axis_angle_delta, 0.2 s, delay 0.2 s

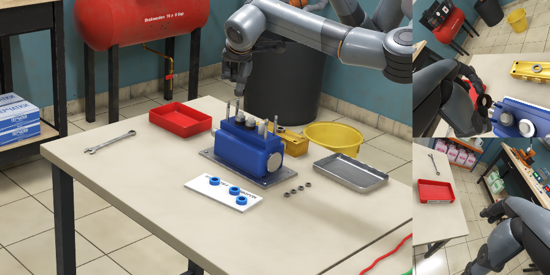R 480 -174 263, 0 0 -100, 100 0 0, 96, tips 17 -13 122, 29 106 123, 6 107 125, -18 107 121. L 568 171 173, 4 1 -100, -9 100 0, 10, tips 17 -27 108, 25 -62 108, 6 -44 68, -13 -41 60. Base. Camera 634 1745 787, 0 -90 -43, -100 -3 5

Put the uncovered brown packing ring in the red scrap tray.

right position: 0.0 0.0 0.0
left position: 4.6 -5.7 -2.2; rotation: -0.01 0.10 0.99 29.0; gripper: 0.0; thumb: 0.1 -0.3 -0.2; index: 0.0 0.3 -0.1; middle: 0.0 0.0 -0.4; ring: 0.0 -0.1 -0.3
base: 0.0 0.0 0.0
